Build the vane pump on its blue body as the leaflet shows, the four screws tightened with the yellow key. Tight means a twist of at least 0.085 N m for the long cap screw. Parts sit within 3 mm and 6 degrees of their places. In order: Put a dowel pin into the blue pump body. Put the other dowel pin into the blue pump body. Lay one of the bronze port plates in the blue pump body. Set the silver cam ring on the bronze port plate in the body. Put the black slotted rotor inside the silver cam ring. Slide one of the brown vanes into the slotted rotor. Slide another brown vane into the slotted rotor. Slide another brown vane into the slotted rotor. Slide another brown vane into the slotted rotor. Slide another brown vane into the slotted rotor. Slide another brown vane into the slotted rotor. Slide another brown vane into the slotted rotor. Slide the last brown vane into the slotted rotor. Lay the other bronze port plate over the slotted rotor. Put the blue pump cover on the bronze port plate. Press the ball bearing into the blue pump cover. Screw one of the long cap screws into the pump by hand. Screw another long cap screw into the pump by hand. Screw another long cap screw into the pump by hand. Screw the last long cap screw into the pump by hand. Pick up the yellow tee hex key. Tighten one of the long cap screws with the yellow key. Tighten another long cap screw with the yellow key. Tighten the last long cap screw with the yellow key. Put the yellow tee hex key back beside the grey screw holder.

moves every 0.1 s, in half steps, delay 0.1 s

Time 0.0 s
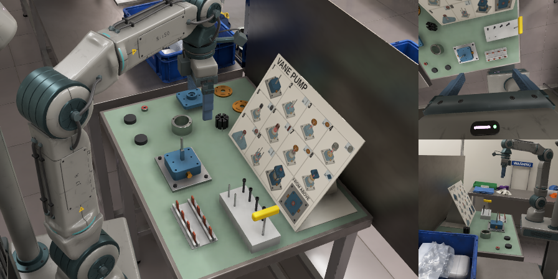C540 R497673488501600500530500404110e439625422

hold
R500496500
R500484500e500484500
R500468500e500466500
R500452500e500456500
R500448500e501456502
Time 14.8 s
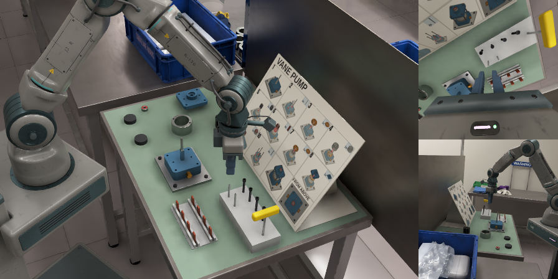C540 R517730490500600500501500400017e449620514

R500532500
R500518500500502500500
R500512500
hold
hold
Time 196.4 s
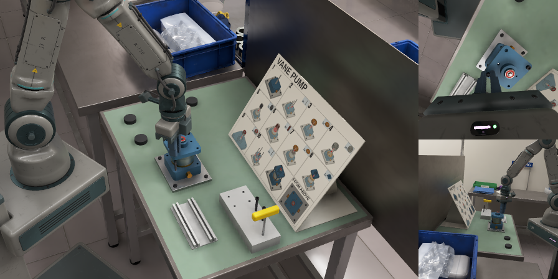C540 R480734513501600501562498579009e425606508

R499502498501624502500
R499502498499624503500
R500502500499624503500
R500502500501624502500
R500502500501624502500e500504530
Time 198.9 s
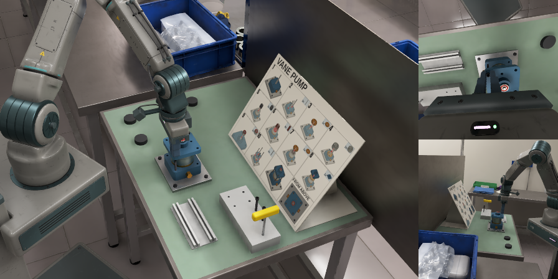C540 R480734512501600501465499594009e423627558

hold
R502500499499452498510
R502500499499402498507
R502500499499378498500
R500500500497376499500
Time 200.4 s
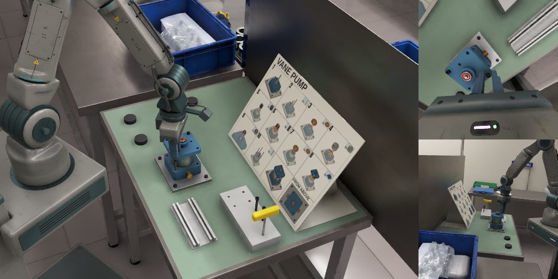C540 R480734512501600501502501400016e424608522

R500498500499378498500
R500500500499378498500e500496476
R500500500500378500500
R500500500500378500500
R500500500500378500500
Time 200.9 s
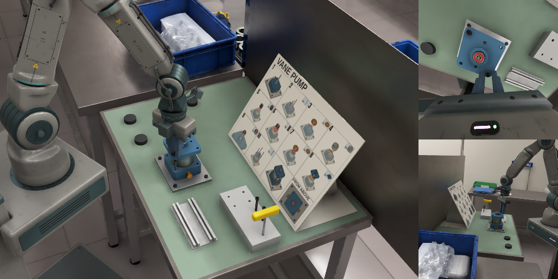C540 R481734512501600500586500449016e425607516

R500500500499378498500
R501500502499376498500
R500498500500376500500
R499498498500378500500
R500500500500378500500
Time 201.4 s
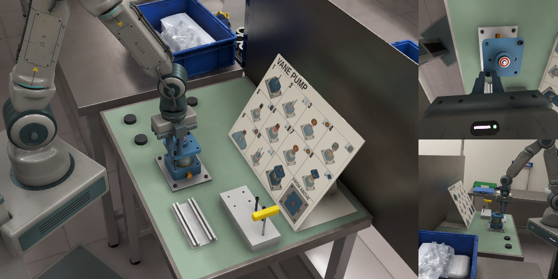C540 R481734512501600500583499555016e425607510

R498500501500378500500
R500500500500386500500
R500500500500428500500
R500500500500472500500
hold
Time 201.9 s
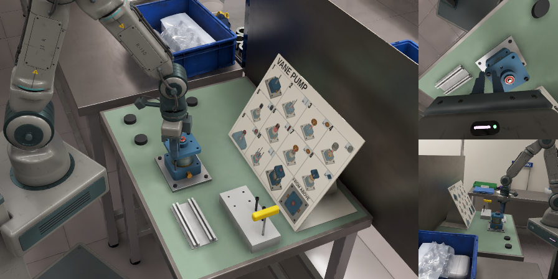C540 R481734512500600500510500600016e426606505

hold
R500500500500552500492
R500500500500600500500e496500521
R500500500500622500500
R500500500500622500500
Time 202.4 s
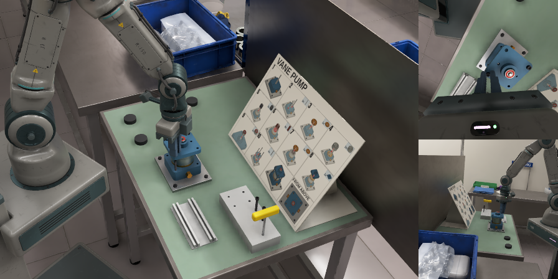C540 R481734512501600500553500585009e426606507

R500500500500622500500
R500500500500622500497
R500500500500624500500
R500500500500624500500
R500500500500622500500e498504529
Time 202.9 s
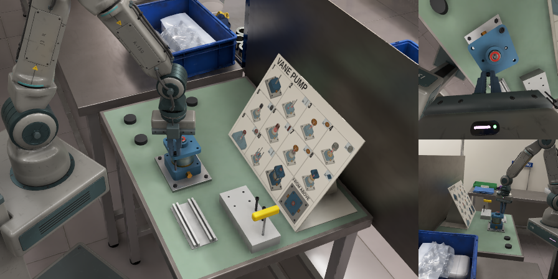C540 R480734512501600500597499478008e425607513

R500500500501622502500
R500500500501622502500
R502500499500622500500
R502500499500622500500
R502500499500622500500
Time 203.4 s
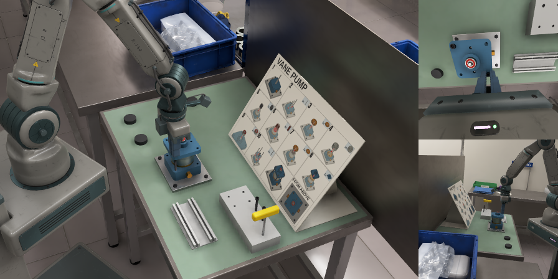C540 R480734512501600500523500403008e424608521

R502500499500622500500e497510543
R502500499500622500500
R502500499500624500500
R502500499500624500500
R502500499500622500500
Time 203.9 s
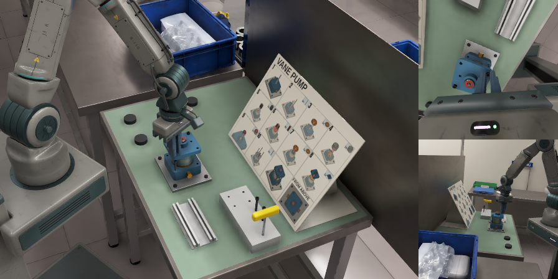C540 R480734513501600500422501438008e423611532

R501500497501622502500e498528560
R501500497501622502500
R501500497498622501500
R501500497498622501500
R501500497498622501500
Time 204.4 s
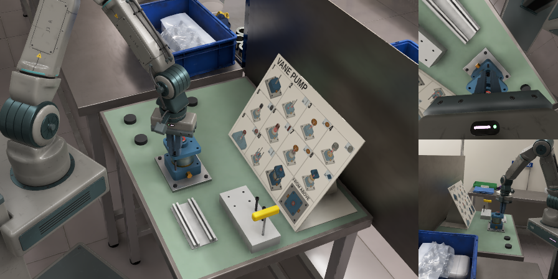C540 R480734512501600500405500533008e423617545

R501500497500622500500
R501500497500614500500
R499500498500574500500
hold
hold
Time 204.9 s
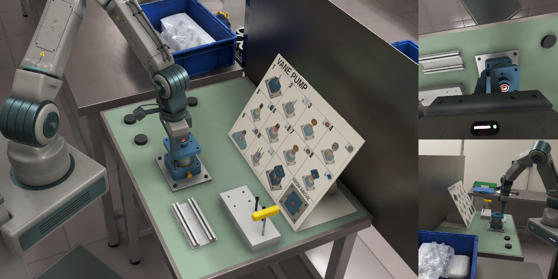C540 R480734512501600501465500594008e423627558

R500500500498500501500
hold
hold
R499500498500450500507e500482480
R499500498500400500500
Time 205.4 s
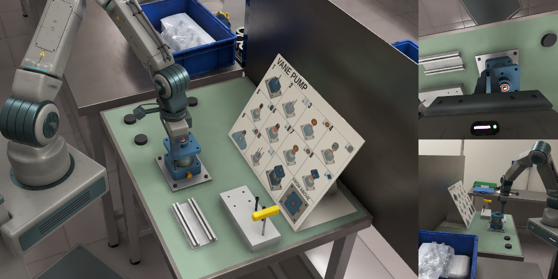C540 R480734512501600500454500589011e423627558

R499500498500378500500
R500500500500378500500
R500500500500378500500
R500500500499378498500
R500498500499378498500
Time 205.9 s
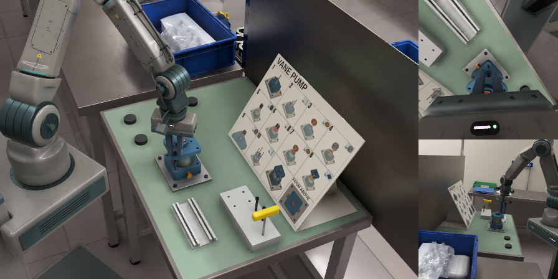C540 R480735512501600500400501498015e423615541

R500498500500378500500
R500500500500378500500e505480452
R500500500500378500500
R498500501500378500500
R500500500500378500500
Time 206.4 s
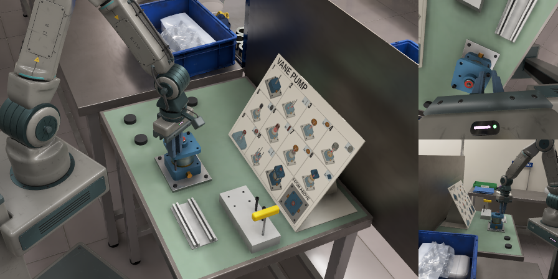C540 R480734512501600500449500414015e424610530

R499500498500378500500
R500500500500378500500
R500500500500378500500
R500500500500378500500
R500500500500378500500
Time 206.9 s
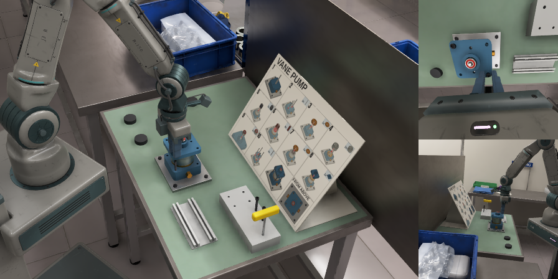C540 R480735512500600500555500417015e425608519

R500498500500378500500
R500500500502378499500e500498480
R500500500502378499500
R500500500499376498500
R502500499499376498500
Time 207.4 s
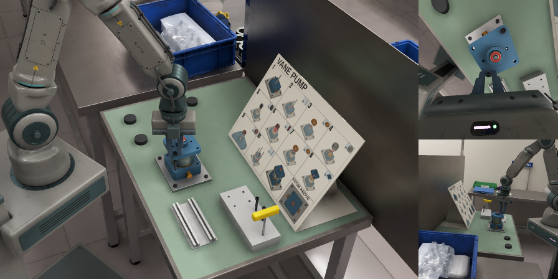C540 R480734512500600500599500513015e425607513

R500500500500378500500
R500500500500378500500
R500500500500378500500
R500500500500386500500
R500500500500428500500
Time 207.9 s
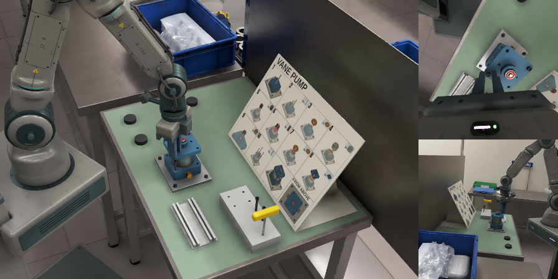C540 R481734512501600500531500595015e426606507

R500500500500472500500
hold
hold
R500500500500552500492
R500500500500600500500
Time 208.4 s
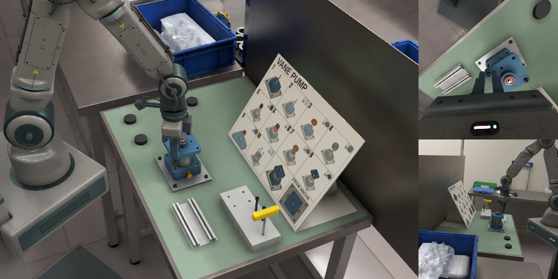C540 R481734512501600500523500597015e426606506

R500500500500622500500
R500500500500622500500
R500500500500622500500e496502526
R500500500500622500497
R500500500500622500500
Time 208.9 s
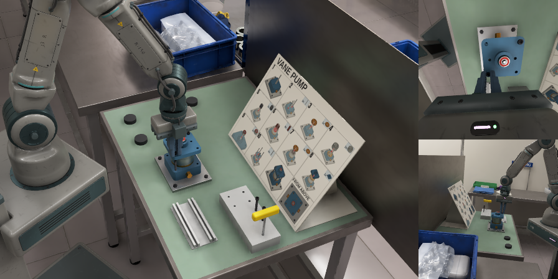C540 R480734512501600500594499533009e426607510

R500500500500624500500
R500500500500624500500
R500500500500622500500
R503500501500622500500e498504531
R503500501500622500500
